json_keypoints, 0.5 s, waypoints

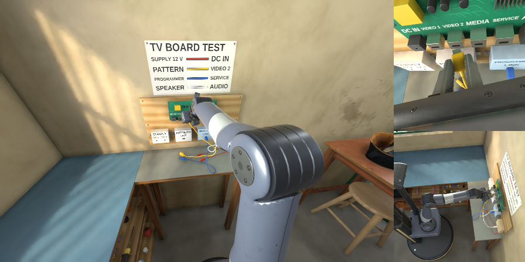R 656 96 1031, 74 18 -64, 23 -97 0, 20. Base. Head -8 32. Camera 30 141 1358, 84 -12 -53, -14 -99 0
{"arm": {"points": [567.0, 74.7, 1108.5, 651.7, 115.3, 1031.3, 661.0, 76.5, 1031.3]}, "base": [0.0, 0.0, 0.000], "head": [-0.138, 0.558]}

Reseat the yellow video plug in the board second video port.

{"arm": {"points": [567.8, 105.8, 1122.3, 651.1, 115.1, 1035.8, 650.8, 95.1, 1035.8]}, "base": [0.1, 0.0, 0.000]}
